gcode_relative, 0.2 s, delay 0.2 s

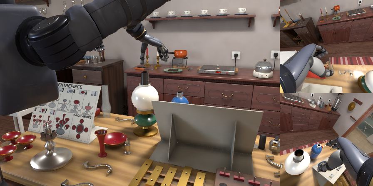R 594 -110 415, 21 11 -97, 82 -57 11, 88, tips 15 -4 125, 21 96 127, 4 101 125, -12 101 122, -27 97 106. L 613 258 445, 24 -31 -92, -80 -61 -1, 63, tips 15 -8 125, 21 -86 126, 4 -86 125, -12 -87 122, -28 -90 109. Base. Camera -260 -712 571, 75 60 -29, 62 -78 -2

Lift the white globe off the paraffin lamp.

T1 G91 G1 X21.6 Y25.5 Z-1.7 A-1.2 B2.9 C7.3 S82.0
T1 M100 (thumb) 0.1 1.1 -0.3
T1 M100 (middle) 0.0 -1.7 0.0
T1 M100 (ring) 0.0 -1.6 0.0
T2 G91 G1 X-3.7 Y-5.2 Z-2.6 A0.2 B-0.1 C-0.3 S63.4
